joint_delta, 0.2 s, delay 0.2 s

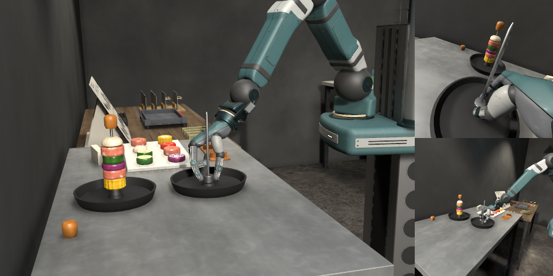R joints -36 31 112 -7 38, 527 374 878, -5 42 -91, 99 11 0, 12, tips 14 27 125, 16 63 125, 7 44 70. Torso joints 569. Base. Camera 536 1433 1200, -1 -98 -21, -100 2 -3

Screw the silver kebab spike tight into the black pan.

R500500499502501502t488501499i512501500m500500500 B500500500
